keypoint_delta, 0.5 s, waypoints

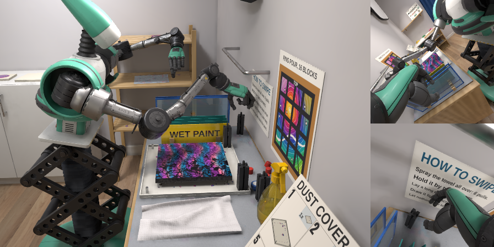R 235 452 1263, 21 95 24, 98 -18 -11, 46, tips 15 16 124, 24 77 125, 7 77 126, -10 40 66, -22 39 59. L -64 357 1460, -1 98 -21, 4 21 98, 14, tips 15 -27 125, 15 -67 125, 6 -43 74, -10 -40 66, -21 -39 60. Base. Camera 613, -1 39 92, 100 2 0

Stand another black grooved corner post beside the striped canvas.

R504512529504496512501500494t500500500i500500500r500500500l501500500 L500500500500499495500501504t500500500i500500500m500499499r500500500l499500500 B500500500
